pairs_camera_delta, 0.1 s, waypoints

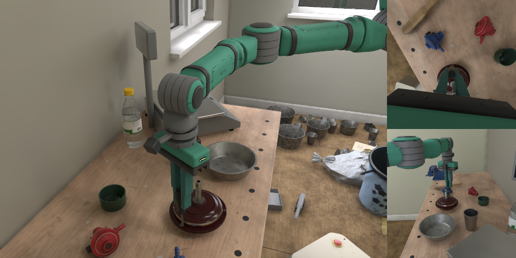R -27 170 725, -1 87 49, -68 -36 64, 17. Camera 637, 1 -87 -50

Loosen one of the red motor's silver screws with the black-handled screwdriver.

position x=+3 y=+4 z=-4 rotation rx=+1.2 ry=-31.9 rz=-18.4 grip=-9
